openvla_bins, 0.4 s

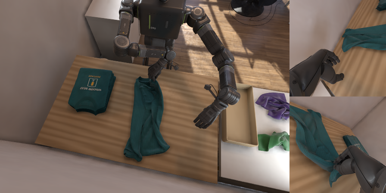R 68 -127 1081, -6 45 89, -82 48 -30, 0, tips 15 39 124, 21 51 126, 2 48 124, -13 47 122, -28 49 110. L 319 130 866, 1 40 92, 73 -63 27, 40, tips 15 -19 125, 21 -74 125, 4 -74 125, -13 -75 121, -28 -76 110. Base. Camera 1070, -1 -40 -92

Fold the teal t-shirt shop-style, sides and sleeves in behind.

100 139 102 126 119 116 0 128 128 129 128 128 128 128 128 128 128 128 128 128 128 128 128 128 128 128 128 128 106 128 128 128 128 128 128 128 128 128 128 128 128 128 128 128 128 128 128
